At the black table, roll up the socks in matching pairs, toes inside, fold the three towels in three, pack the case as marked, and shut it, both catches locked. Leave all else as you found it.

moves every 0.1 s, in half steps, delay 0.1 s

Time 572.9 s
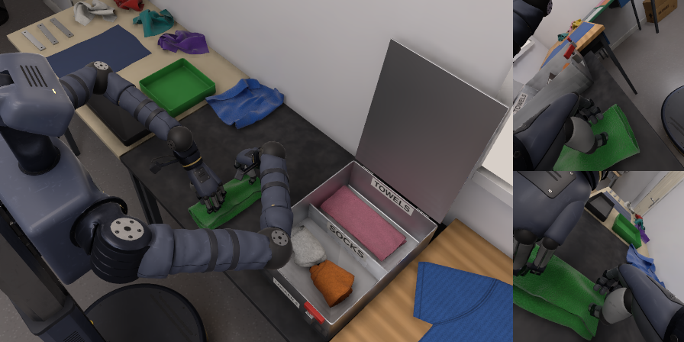C552 R488797476501600500437501578028t515527624i521569625m504569625r487568622l472570610e504739382 L458797451502600499435502576025t515472624i521432625m504432625r488433622l472432609e381733519

hold
R500498500499500502500 L500498500l500499500
R499500502
Rt500498500i500502500m500502500r500503500l500503500 L499500502t500497500i500503500m500502500r500502500l500502500
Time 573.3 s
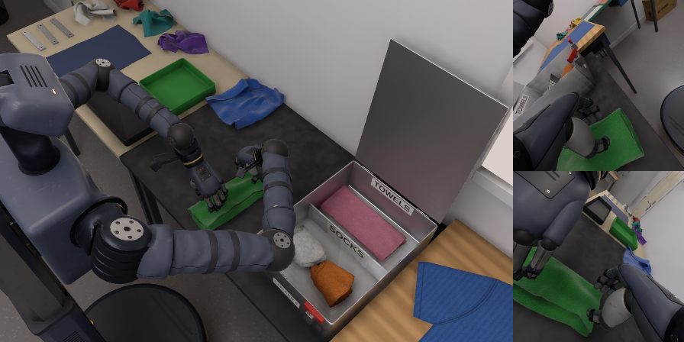C552 R489793475500600500437500578036t515521624i521572625m504572625r487573622l472575609e505737379 L458793450501600500435501576035t515478624i521428625m504428625r488427622l472425609e383730519

Rt500489500i500511500m500511500r500511500l501509500 L485490519t501496500i500502500m500500501r500503500l500503500
Rt500481500i500519500m500517501r500514500l500517499 L465476539500496500500t500499500m500501500r500501500l500501500
R491492492504510501500t500481500i500518500m500518500r500515500l500517498 L453468553t500496500i500503500r500501500l500501500
R479482481508524503500r500512500l500510498 L450468555499496502500t500501500i500501500m500502500l500501500
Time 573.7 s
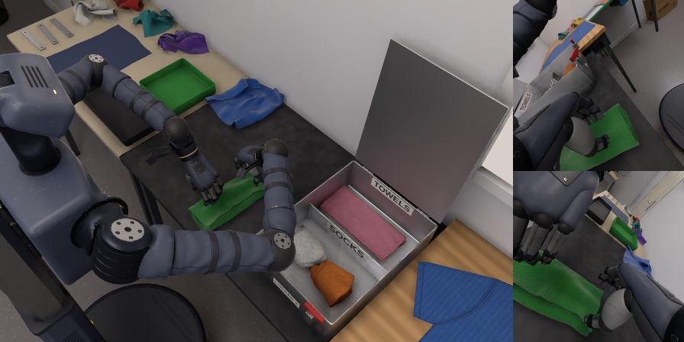C552 R489793475500600501438499578065t515507624i521587626m504586626r487585622l472589609e505737380 L454790455501600500434500575031t515476624i521430625m504429625r488429621l472427609e378728521

R476476471511532505500t500495500 L452466555500496503500t500497500i500502500m500501500e432468524
R475476470513532506500l500501500 L456468552502494501500t500501500i500499500m500501500e433466519
R473476472511532508500 L475472563500494500500t500501500e445470513
R472476473510532507500 L501476576500494500500i500499500
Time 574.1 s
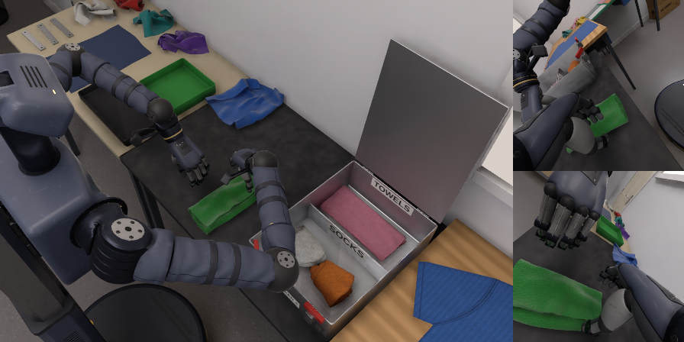C552 R483788470497600509457491590080t515499624i521594626m504594625r487594622l472595607e507737368 L444783467500600500431500572029t515474624i521431625m504430625r488430621l472428609e363722526

R471488472511532505500 L518476586499492502500
R467498470512532504500e491512450 L521476585499492502500
R465506466512530501500 L519478584500492500500
R464506465512530501500 L518476586502492501500
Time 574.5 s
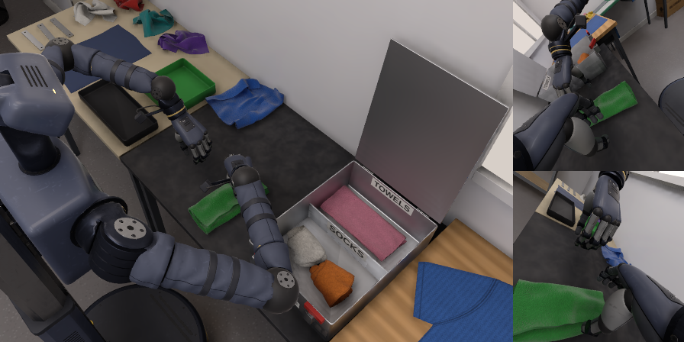C552 R477786464497598518480482596080t515499624i521594626m504594625r487595622l473595607e506738356 L447778485500600499427501569030t515475624i521431625m504430625r488430621l472428609e357718527

R462506467512530501500 L518476586502494501500
R463508469512532501500 L519476584500494500500
R463508469512532501500 L519478584500492500500
R463508469512530501500 L519478581500492500500e509488501
